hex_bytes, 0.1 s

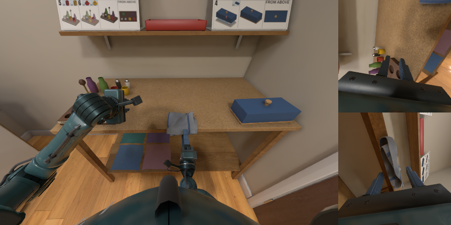R 75 444 338, 0 -24 97, 0 -97 -24, 61. L -181 289 375, -2 57 82, 1 82 -57, 26. Base. Head 0 41. Camera 471, 0 66 75, 100 0 0

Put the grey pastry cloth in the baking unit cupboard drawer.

7FF8038188008008007CA800800800800800800C29800800800800800
